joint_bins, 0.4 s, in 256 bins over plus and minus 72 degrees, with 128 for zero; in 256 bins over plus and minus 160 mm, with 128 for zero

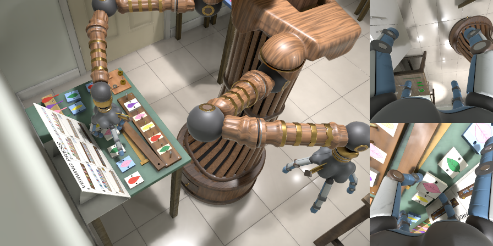R joints 29 90 -104 100 87 -76 71, 667 -62 58, 0 0 -100, 100 -1 0, 66, tips 0 -42 179, 141 0 162, 0 44 179, -137 0 165. L joints 15 107 72 132 -115 -91 -17, 148 627 345, 0 0 -100, 68 -74 0, 195, tips 0 110 179, 110 0 179, 0 -110 179, -110 0 179. Torso joints 280. Camera 831 803 1383, -31 -47 -83, -88 48 6

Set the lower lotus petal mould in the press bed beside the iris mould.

133 132 128 141 128 129 66 67 128 128 128 128 128 128 128 128 128 128 128 128 128 128 128 128 128 128 128 255 128 128 128 128 128 128 128 128 128 128 128 128 127
